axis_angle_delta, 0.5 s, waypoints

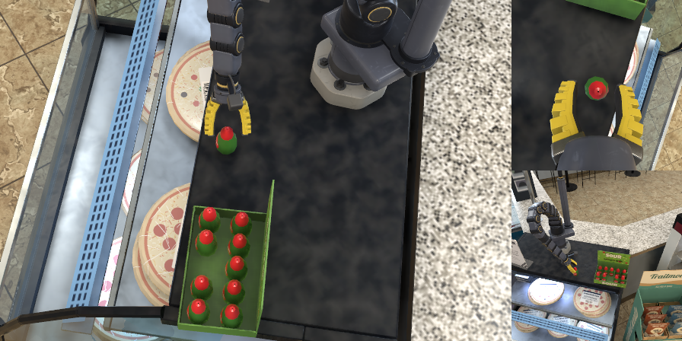R 308 7 1242, 27 47 -84, 87 -50 -1, 48. Camera 716 599 2579, -27 -33 -90, -84 54 6

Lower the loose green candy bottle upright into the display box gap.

position: 0.0 0.0 -0.2; rotation: -0.51 -0.85 0.14 0.1; gripper: 0.8
